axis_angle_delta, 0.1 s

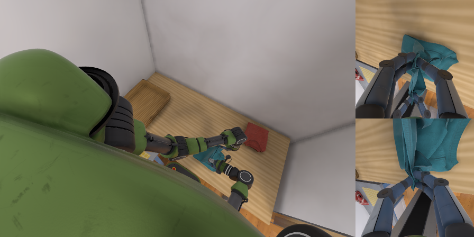R 295 -97 128, 9 40 -91, -5 -91 -41, 0, tips 0 -9 146, 12 4 147, -12 4 146. L 435 -95 128, -3 41 -91, -5 -91 -41, 0, tips 0 9 146, 12 -6 147, -12 -7 147. Base. Camera 85 33 991, 38 25 -89, 55 -84 0

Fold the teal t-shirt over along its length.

right position: 0.0 0.2 0.2; rotation: 0.84 0.22 0.49 1.0; thumb: 0.0 2.4 -1.4; index: 0.0 -2.0 -1.0; middle: 0.0 -1.8 -0.9
left position: 0.1 0.1 0.2; rotation: 1.00 0.09 0.00 0.9; thumb: 0.0 -2.5 -1.4; index: 0.0 2.0 -1.1; middle: 0.0 2.1 -1.1
base: 0.0 0.0 0.0
